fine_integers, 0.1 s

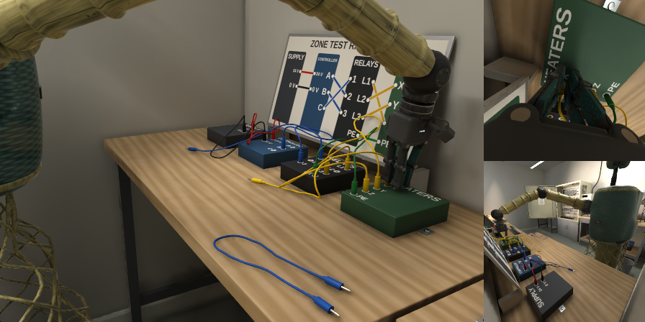R 878 -513 925, -1 17 -99, -100 -5 0, 11. Base. Camera 194 -1133 1230, 42 86 -30, 90 -44 0
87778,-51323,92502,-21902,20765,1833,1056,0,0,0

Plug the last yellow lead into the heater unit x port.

87760,-51257,92281,-21957,20825,1809,2074,-10,0,-3
